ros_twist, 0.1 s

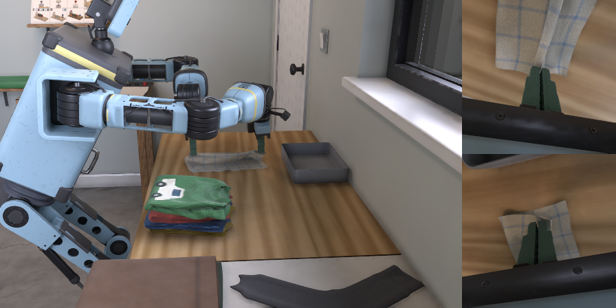R 632 -59 61, 9 22 -97, -7 -97 -22, 2. L 398 -48 65, 5 17 -98, -6 -98 -18, 2. Base. Camera 268 -1474 602, 17 92 -36, 98 -18 0

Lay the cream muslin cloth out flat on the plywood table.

right_twist: {linear: {x: -0.006, y: -0.024, z: -0.037}, angular: {x: 0.07, y: 0.00, z: 0.05}}
right_gripper: {position: 0.002}
left_twist: {linear: {x: 0.007, y: -0.035, z: -0.038}, angular: {x: 0.08, y: -0.01, z: 0.07}}
left_gripper: {position: 0.004}
cmd_vel: {linear: {x: 0.000, y: 0.000}, angular: {z: 0.00}}
